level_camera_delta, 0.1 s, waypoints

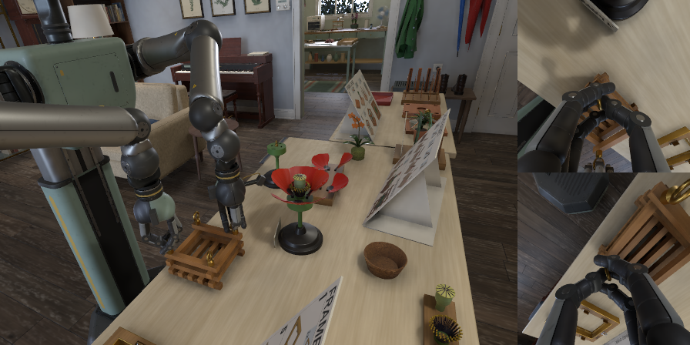R -273 498 578, 1 100 0, 95 -1 30, 0, tips 0 -1 142, 23 -5 142, 0 12 146, -23 -7 142. L -101 500 638, 0 100 1, 31 1 -95, 0, tips 0 1 142, 23 7 142, 0 -13 146, -23 7 143. Base. Camera 607, -3 48 88, 100 7 0

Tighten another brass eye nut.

R502500502500555500500t500509495i500501501m500491496r500501500 L496501499500557500500t500490494i500499500m500511496r500499500 B500500500
